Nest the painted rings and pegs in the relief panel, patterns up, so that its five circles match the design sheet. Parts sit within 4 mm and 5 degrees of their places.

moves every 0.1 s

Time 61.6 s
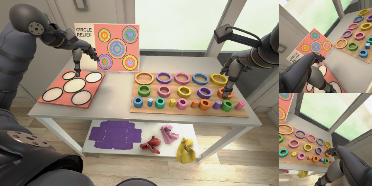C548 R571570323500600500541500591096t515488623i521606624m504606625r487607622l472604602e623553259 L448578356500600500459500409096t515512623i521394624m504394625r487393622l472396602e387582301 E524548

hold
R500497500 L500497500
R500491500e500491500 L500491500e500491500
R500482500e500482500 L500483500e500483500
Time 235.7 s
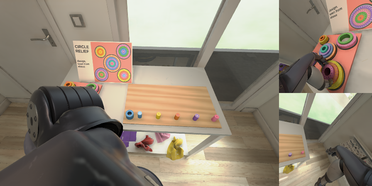C552 R603569286500600500576500565096t515488623i521606624m504606625r487607622l472604602e624552206 L407666351501600502573500432047t515486624i524423625m506424626r490457556l478458551e426621252 E549552

Lt500504500i500496500m500496500
L500500500t500507500i500492500m500491500r500502504l500501504
Lt500505500l500501503
Lr500502507l501502506
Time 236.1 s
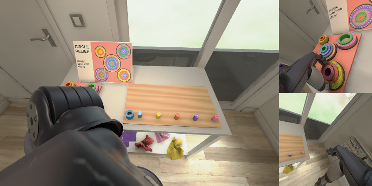C552 R603569286500600500576500565096t515488623i521606624m504606625r487607622l472604602e624552206 L407666351501600502573500432061t515492625i524415625m506416626r490459559l478459554e426621252 E549552

L500499500r500500504l501501503
L503490499r500500502l500500503
L509482499500502500500r500500502l500500502
L526485497499507500500l501501502e496496496
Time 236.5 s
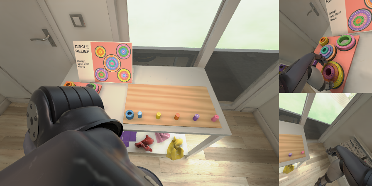C552 R603569286500600500576500565096t515488623i521606624m504606625r487607622l472604602e624552205 L410661351501600502572501430062t515492625i524415625m506415626r490459563l478460558e426621252 E549552

L543492495499513500500t500499500r500500502l501500501e498496492
L551497493500516500500r500500502l500500501e491491491
L552499494500516500500l500500501e482486496
L551500494500517500500e481486501
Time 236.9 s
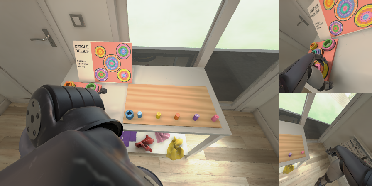C552 R603569286500600500576500565096t515488623i521606624m504606625r487607622l472604602e623551206 L432660348500600501554501416062t515492625i524415625m506415626r490459566l479461559e421617249 E549552

L549500494500518500500e481487506
L547501494499518499500e478486512
L544501494499518499500e480488516
L542501494499518500500e488495515
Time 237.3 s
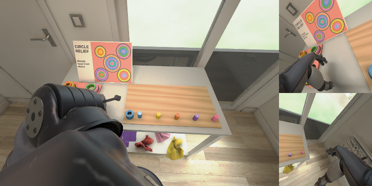C552 R603569286500600500576500565096t515488623i521606624m504606625r487607622l472604602e624551206 L451660345500600500530500405062t515492625i524415625m506415626r490459566l479461560e413612253 E549552

L540500495500518500500
L539499496500518499500
L538500496500518499500
L538500496500518500500
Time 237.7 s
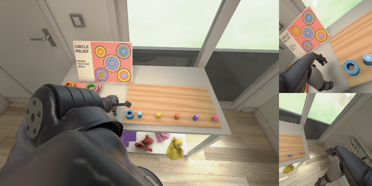C552 R603569286500600500576500565096t515488623i521606624m504606625r487607622l472604602e623551206 L468660343500600500503500400062t515492625i524415625m506415626r490459566l479461560e412613259 E549552

L537500495500518500500
L534500496500517500500
L531501496500515500500e498503522
L525502497500512500500e499502519
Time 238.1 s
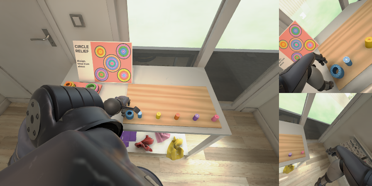C552 R603569286500600500576500565096t515488623i521606624m504606625r487607622l472604602e623551206 L482660342499600500480500402062t515492625i524415625m506415626r490459566l479461560e412615268 E549552

L518502498499509499500e501502513
L510501499499505499500e501502506
Le500501502
hold
hold
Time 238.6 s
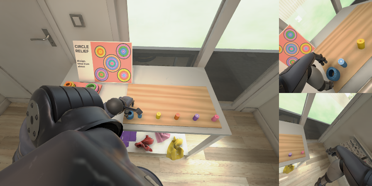C552 R603569286500600500576500565096t515488623i521606624m504606625r487607622l472604602e623551206 L486661341500600500474500404062t515492625i524415625m506415626r490459566l479461560e412615272 E549552

L500509500
L500518500
L500520499
L500517499
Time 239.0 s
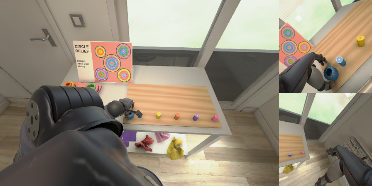C552 R603569286500600500576500565096t515488623i521606624m504606625r487607622l472604602e623551205 L486667341500600499474499404062t515492625i524415625m506415626r490459566l479461560e414616270 E549552

L500511500
L500504500
hold
Lt500496500i500504500m500504500
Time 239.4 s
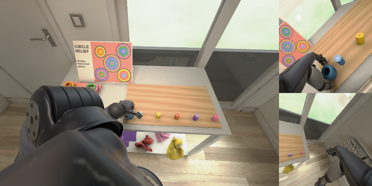C552 R603569286500600500576500565096t515488623i521606624m504606625r487607622l472604602e623551206 L486669341500600500474500404062t515492625i524415625m506415626r490459566l479461560e414617269 E549552

Lt500495500i500505500m500505500
Li500505500m500505500
Lt500496500i500505500m500505500
Lt500496500i500505500m500505500
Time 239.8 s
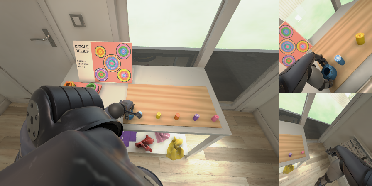C552 R603569286500600500576500565096t515488623i521606624m504606625r487607622l472604602e623551206 L486669341500600500474500404049t515486625i524422625m506422626r490459566l479461560e414617269 E549552

Lt500496500i500505500m500505500
Lt500496500i500505500m500506500
Lt500499500i500501500m500501500
Lt500492499i499503500m500503499r500500499l500500499
Lt501483497i499506498m500506497r500500497l501500497
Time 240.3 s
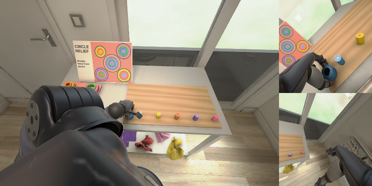C552 R603569286500600500576500565096t515488623i521606624m504606625r487607622l472604602e623551206 L486669341500600500474500404045t515485625i524425626m506425626r490459566l479461559e414617269 E549552

Lt501479496i499510498m500509497
Lr500500497l501499497
L500497500t501479496i499511498m500511497r500500497l501500497
L500488500l500500498
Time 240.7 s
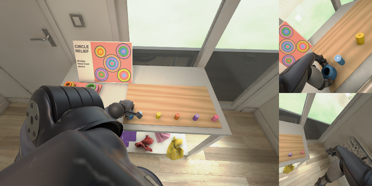C552 R603569286500600500576500565096t515488623i521606624m504606625r487607622l472604602e623551206 L486669341500600500474500404043t515483624i524425625m506425625r490459562l479460556e414617269 E549552

L500478500r500500497l500500498
L500468500
L500465500t502479496r500499497l500499498e493495512
L500477500
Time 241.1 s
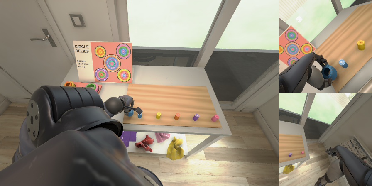C552 R603569286500600500576500565096t515488623i521606624m504606625r487607622l472604602e623551206 L486657341500600500474500403042t515483624i524426625m506426625r490459559l479460553e412615272 E549552

L500492500
Lr499499498l500499499
hold
L498500501
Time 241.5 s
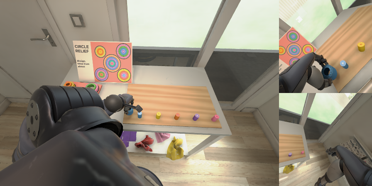C552 R603569286500600500576500565096t515488623i521606624m504606625r487607622l472604602e623551206 L486655341500600500474500404042t515483624i524426625m506426625r490458556l478459552e412615273 E549552

L489500508500496500500
L478500516500492500500
L468500524500490500500
L460501529500488500500
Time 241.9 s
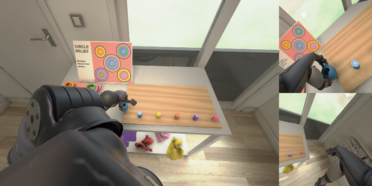C552 R603569286500600500576500565096t515488623i521606624m504606625r487607622l472604602e623551206 L476655349500600500485500401042t515483624i525426625m506426625r490458556l478459552e410613273 E549552

L457501531500488500500e490490503
L457500531500489500500
L457500531500491500500
L457500531500492500500
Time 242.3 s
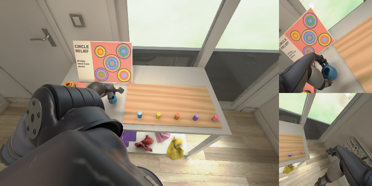C552 R603569286500600500576500565096t515488623i521606624m504606625r487607622l472604602e623551206 L457655362501600499500499400042t515483624i525426625m506426625r490458556l478459552e406609275 E549552

L457500531500493500500
L458500531501494500500e491489512
L458501531501496500500
L457501531500497501500
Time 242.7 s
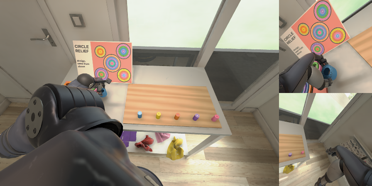C552 R603569286500600500576500565096t515488623i521606624m504606625r487607622l472604602e624551206 L439656376501600499508499400042t515483624i525426625m506426625r490458556l478459552e402604279 E549552

L457500532500497500500t503479496m500510498r500499500l500499499
L458500531501497500500
L460500529
L463500526500499500500
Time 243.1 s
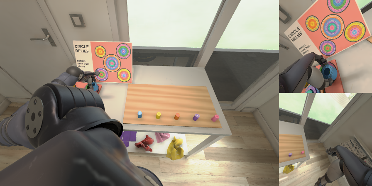C552 R603569286500600500576500565096t515488623i521606624m504606625r487607622l472604602e624551206 L421656389502600499511499401042t516483624i525426625m506426625r490457556l478458551e400600287 E549552

L471501521500499500500
L479502515
L489502508
hold
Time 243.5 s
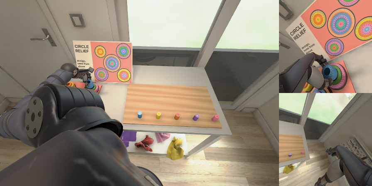C552 R603569286500600500576500565096t515488623i521606624m504606625r487607622l472604602e624551205 L413657394502600499512499401042t516483624i525426625m506426625r490457556l478458551e400598292 E549552

hold
hold
hold
hold
L500503500500500501500
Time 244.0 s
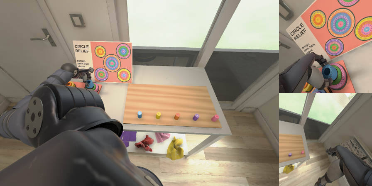C552 R603569286500600500576500565096t515488623i521606624m504606625r487607622l472604602e623551206 L414657394502600499512499401042t516483624i525426625m506426625r490457556l478458551e400598292 E549552

L500505500500500503500
L500505500500498502500
L500504500500496501500
L500504500500490500500
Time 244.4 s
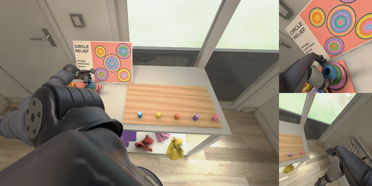C552 R603569286500600500576500565096t515488623i521606624m504606625r487607622l472604602e623551206 L413659394499600499515499401042t516483624i525426625m506426625r490457556l478458551e401599293 E549552

L500503500500484500500e508510501
L500502499500481500500
L500502499500481500500t500479495i498511498
L500503500500481500500
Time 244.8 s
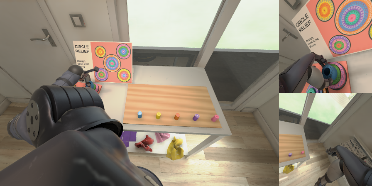C552 R603569286500600500576500565096t515488623i521606624m504606625r487607622l472604602e624551205 L413660394500600499536499407042t516483624i525426625m506426625r490457556l478458551e405605293 E549552

L500504500500482501500
L500510500500489501500
L500514500t501484498i499508499m500508498
L500512500t500495500i500503500m500503500
